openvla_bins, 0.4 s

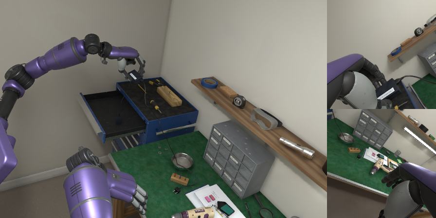R -203 429 1210, -14 83 53, 96 -1 27, 168, tips 26 -18 216, 37 182 218, 7 183 219, -22 184 213, -49 181 180. L -176 -211 1685, 24 69 69, -83 51 -22, 45, tips 26 -45 217, 41 -116 219, 10 -116 219, -18 -75 98, -39 -73 89. Camera 1290, 14 -83 -53

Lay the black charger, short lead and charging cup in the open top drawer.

128 128 128 128 128 128 255 128 128 128 128 128 128 128 128 128 128 128 128 128 128 128 107 161 191 127 127 129 46 128 128 128 128 128 128 128 128 128 128 128 128 128 128 128
